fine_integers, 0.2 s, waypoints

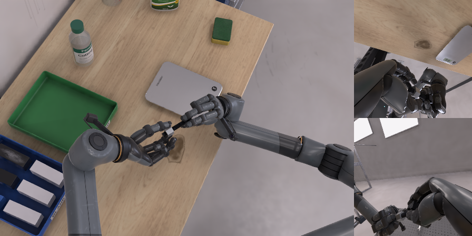R 490 196 251, -14 98 11, -15 -13 98, 7, tips 16 37 123, 25 61 124, 6 60 124, -14 43 57. L 479 255 253, 22 -97 1, 32 8 94, 34, tips 17 -21 123, 26 -72 125, 6 -72 125, -13 -40 66. Camera 88 456 1223, 39 -22 -89, -35 -93 8
48967,19634,25135,-3240,20610,23268,717,1647,3674,12299,2474,6055,12406,560,6027,12391,-1358,4313,5679,47931,25522,25322,15049,4337,-856,3444,1671,-2131,12312,2583,-7222,12463,560,-7227,12464,-1311,-4017,6629

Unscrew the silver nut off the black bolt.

48718,19552,25352,2566,23603,24829,35,2006,5934,11346,2478,4785,11963,560,4916,11879,-1349,4321,5681,47888,25459,25300,15022,4531,-1049,3437,1683,-2175,12306,2554,-7218,12465,560,-7241,12469,-1335,-4058,6596
